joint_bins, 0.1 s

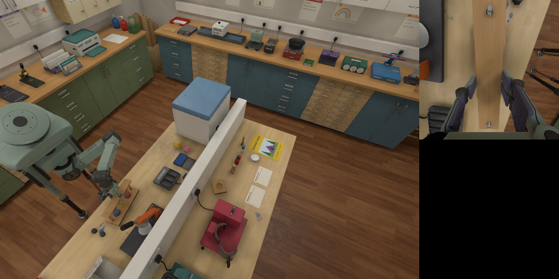R joints -62 113 68 108 61 102 24, 638 12 144, 0 0 -100, -98 -21 0, 47. Torso joints 588. Base. Camera 1410 -208 1384, -30 56 -77, 88 48 1

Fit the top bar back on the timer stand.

128 128 128 128 128 128 128 128 128 128 128 128
